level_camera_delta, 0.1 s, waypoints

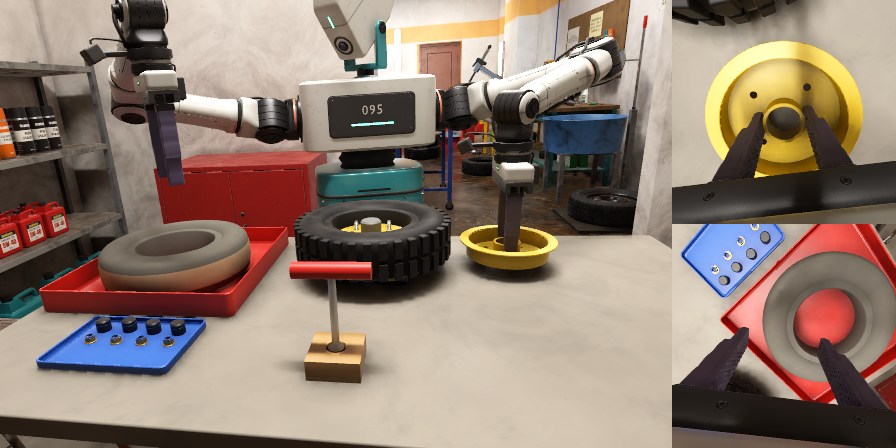R -296 120 749, 0 100 0, -51 0 86, 88. L 314 305 799, 0 100 1, 16 -1 99, 50. Base. Camera 1197, -2 29 96, 100 6 0

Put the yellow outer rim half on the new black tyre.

R500500500501501500500 L501472500499501500489 B500500500
